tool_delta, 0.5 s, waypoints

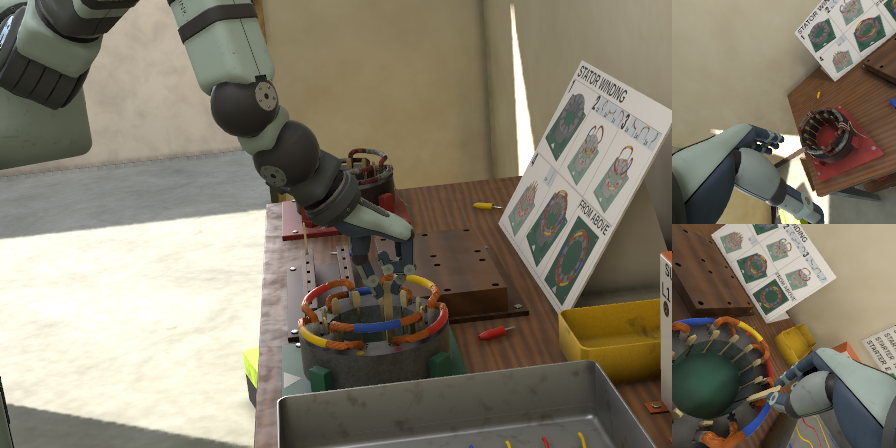R 13 435 1093, 1 100 1, 96 -1 27, 1, tips 13 30 104, 13 49 105, 5 37 61, -8 34 54. L -208 277 1791, 1 100 0, -93 1 -37, 81, tips 13 10 103, 18 -89 104, 3 -89 105, -11 -90 102. Base. Camera 574, -3 31 95, 99 10 0

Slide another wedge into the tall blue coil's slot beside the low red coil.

R500501535500500500499t500501500i500499500m500500501r500500500 L500500500499500500500 B500500500
